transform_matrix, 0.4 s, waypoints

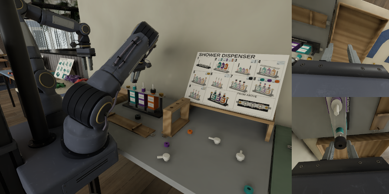R 574 98 195, 0 34 -94, -100 0 0, 32. L 373 298 280, 0 0 -100, -19 98 0, 38. Base. Camera -163 -608 444, 72 60 -35, 63 -77 -2
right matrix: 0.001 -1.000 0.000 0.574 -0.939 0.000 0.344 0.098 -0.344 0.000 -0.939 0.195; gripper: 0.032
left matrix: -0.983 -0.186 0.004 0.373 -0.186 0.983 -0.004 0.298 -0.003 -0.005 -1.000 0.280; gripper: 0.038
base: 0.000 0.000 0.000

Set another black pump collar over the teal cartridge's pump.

right matrix: 0.000 -1.000 0.001 0.574 -0.939 0.000 0.343 0.098 -0.343 -0.001 -0.939 0.186; gripper: 0.022
left matrix: -0.983 -0.186 0.004 0.372 -0.186 0.983 -0.003 0.298 -0.003 -0.004 -1.000 0.280
